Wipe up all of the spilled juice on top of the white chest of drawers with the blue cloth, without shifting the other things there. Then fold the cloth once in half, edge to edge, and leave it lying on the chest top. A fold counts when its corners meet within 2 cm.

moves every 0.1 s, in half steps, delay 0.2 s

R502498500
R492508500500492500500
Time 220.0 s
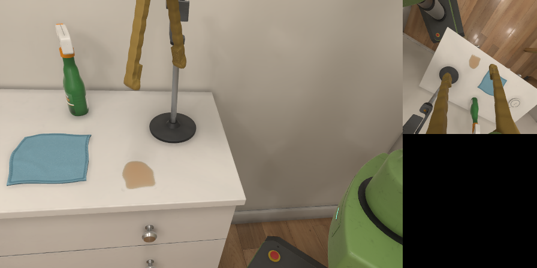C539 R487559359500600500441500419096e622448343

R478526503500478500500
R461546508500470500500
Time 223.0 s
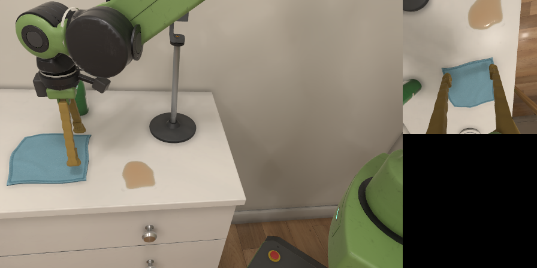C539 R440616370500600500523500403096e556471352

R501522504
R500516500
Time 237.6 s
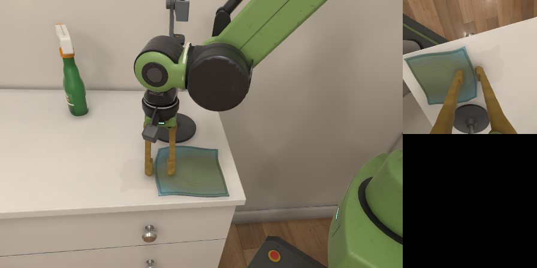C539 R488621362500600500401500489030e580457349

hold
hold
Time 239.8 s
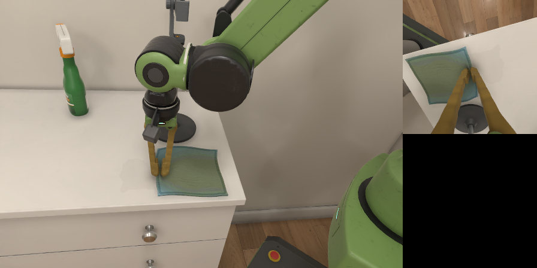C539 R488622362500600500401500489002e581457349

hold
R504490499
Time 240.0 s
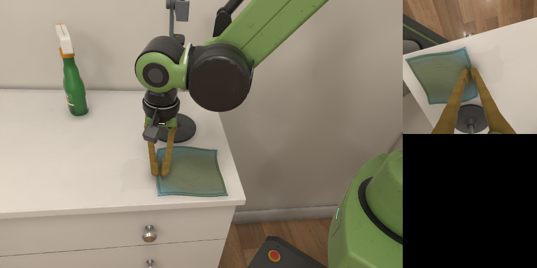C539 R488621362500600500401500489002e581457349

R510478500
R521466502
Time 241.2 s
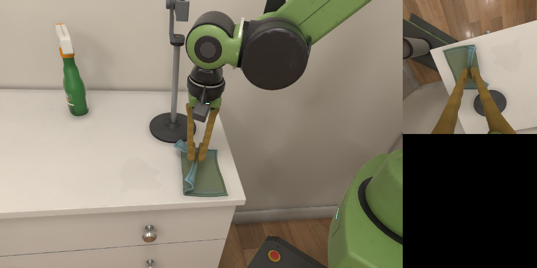C539 R509610365499600500401499489002e606450347

R546528505
R535532503
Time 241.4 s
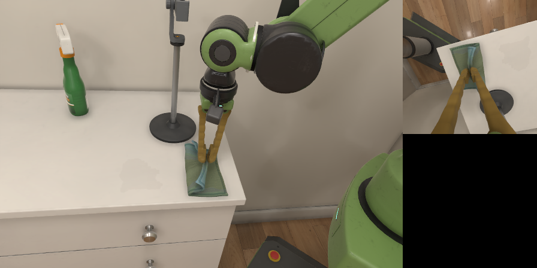C539 R515612366499600500401499489002e609450346

R527532501
R516528501
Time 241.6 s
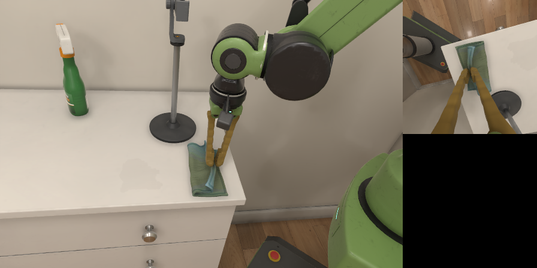C539 R519615367499600500401499489002e609450347

R510520500
R506508499
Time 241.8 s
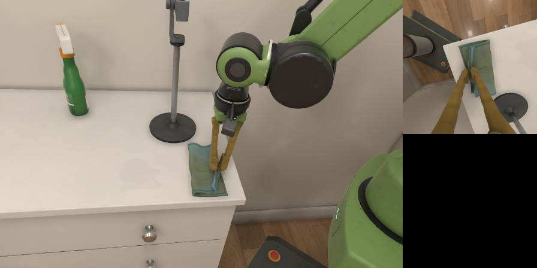C539 R522619367499600500401499489002e607450347

hold
hold
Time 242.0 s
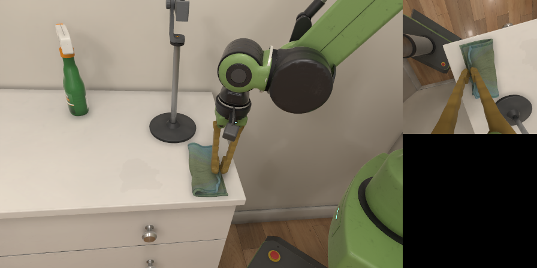C539 R522621367499600500401499489002e604451348

hold
hold
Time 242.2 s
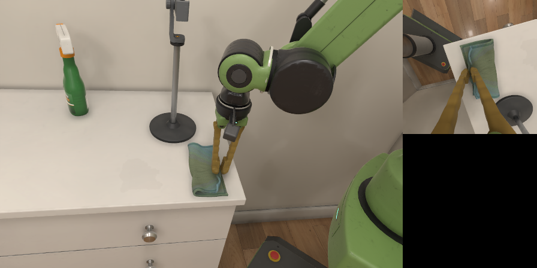C539 R523621367500600500401500489002e604451348

hold
R506496499500500500513
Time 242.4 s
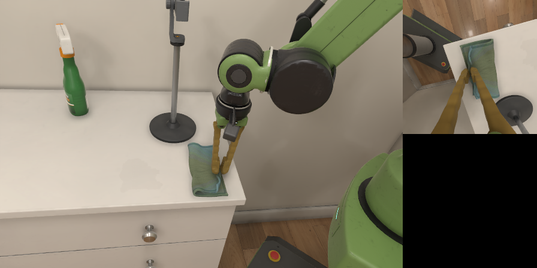C539 R523621367500600500401500489002e604451348

R512494499500500500525
R521494502
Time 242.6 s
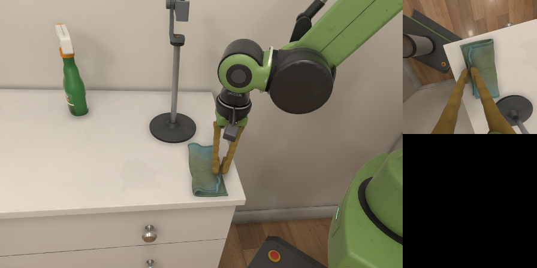C539 R523621367500600500401500489002e604451348

R523496501
R527498501
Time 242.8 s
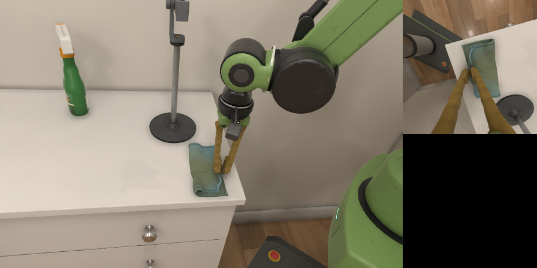C539 R524620367500600500401500489005e605450348

R529498502
R531498502
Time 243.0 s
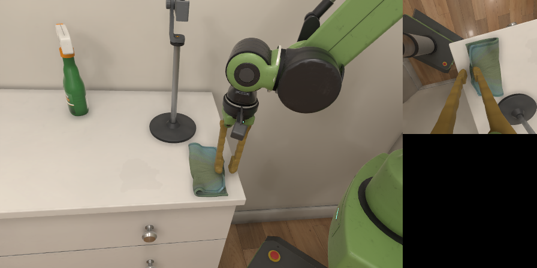C539 R527620367500600500401500489020e607450348

R527494502500500500507
R521480502
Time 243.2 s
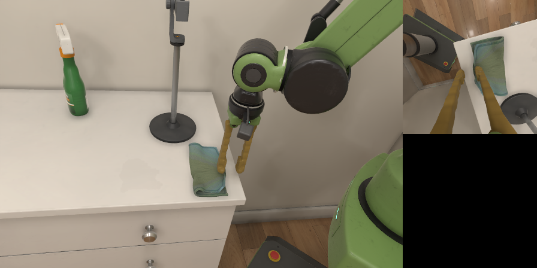C539 R530620368499600500401499489027e609450347

R514462499500500500531
R495442495
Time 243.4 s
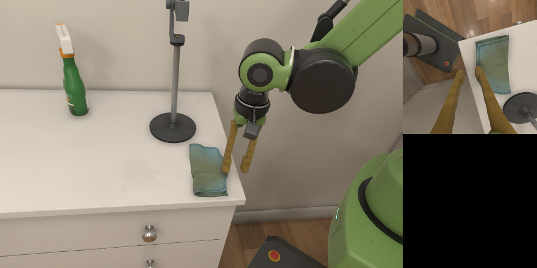C539 R532620368499600499401499489027e611449347

R470430494502500500540
R441428492502500500538
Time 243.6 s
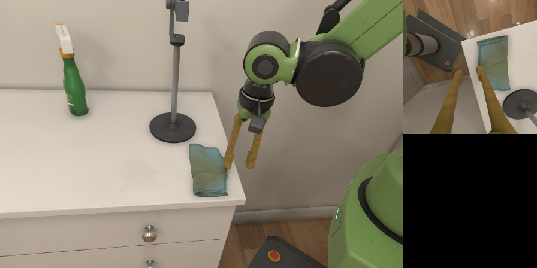C539 R533615368500600499401499489040e618449345

R418436491500500500540
R401448488500500500534
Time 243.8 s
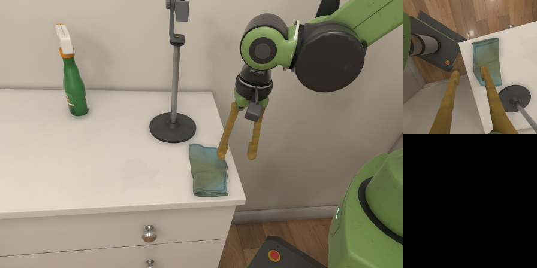C539 R529608367500600500401500489057e625448343

R397460487
R405474487
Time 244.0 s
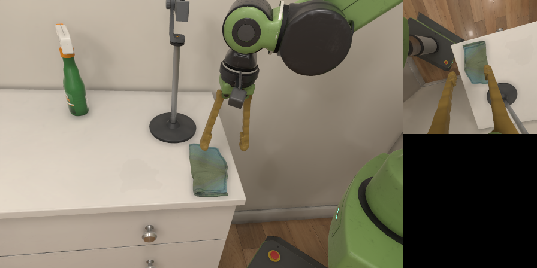C539 R520601367500600500401500489075e625448343

R420484490
R453492491
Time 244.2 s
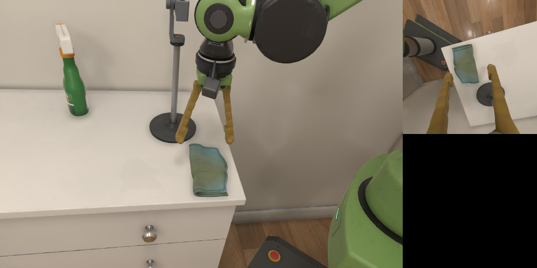C539 R509598365501600500401501489093e619449344

hold
hold
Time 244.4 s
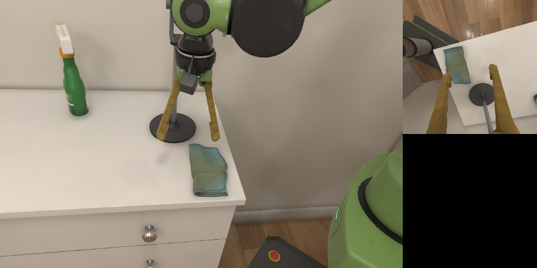C539 R501597364501600500401501489096e613449345

hold
hold
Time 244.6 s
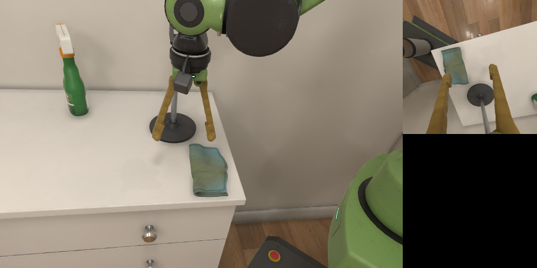C539 R500597364501600500401501489096e611449345

hold
hold
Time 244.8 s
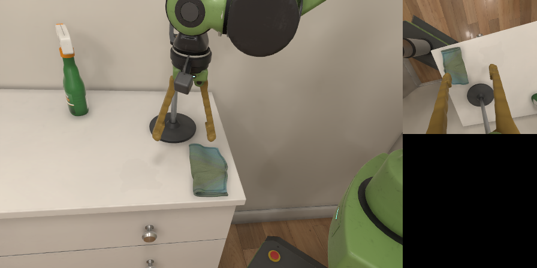C539 R500597364500600500401500489096e612449345

hold
hold
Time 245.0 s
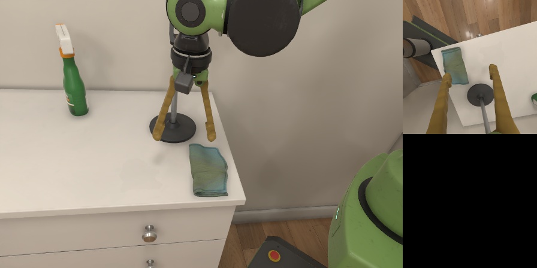C539 R500597364500600500401500489096e612449345

hold
hold
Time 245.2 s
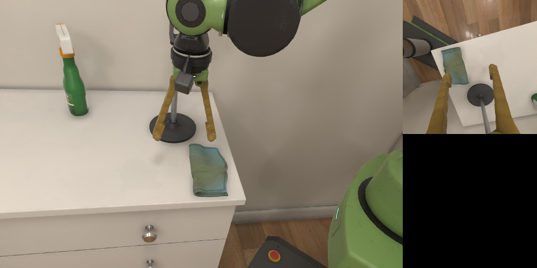C539 R500597364500600500401500489096e612449345

hold
hold
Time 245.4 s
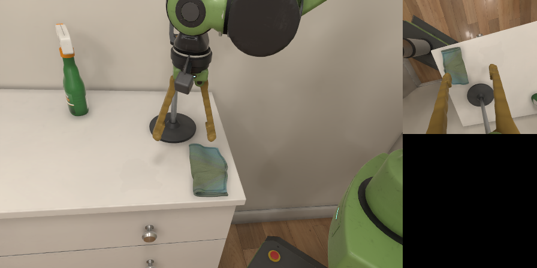C539 R500597364500600500401500489096e612449345

hold
hold
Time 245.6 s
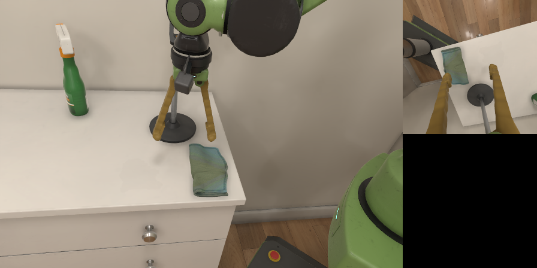C539 R500597364500600500401500489096e612449345

hold
hold
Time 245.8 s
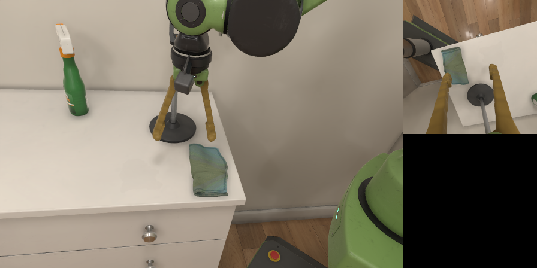C539 R500597364500600500401500489096e612449345

done
